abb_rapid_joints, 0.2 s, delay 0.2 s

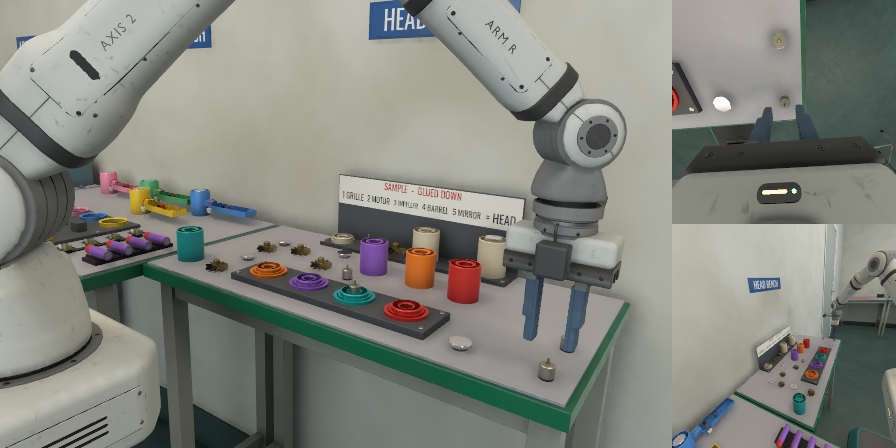R joints 48 39 93 0 49 -48, 447 -431 56, -1 0 -100, 0 -100 0, 33. Torso joints 418. Camera -137 -569 315, 77 59 -24, 61 -79 2
MoveAbsJ [48.0,38.6,93.0,-0.3,48.7,-48.0], vmax, fine, tool0;
g_MoveTo 32.7;
Set_torso [418.0];

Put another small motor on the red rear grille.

MoveAbsJ [48.1,40.0,93.2,-0.3,47.1,-48.1], vmax, fine, tool0;
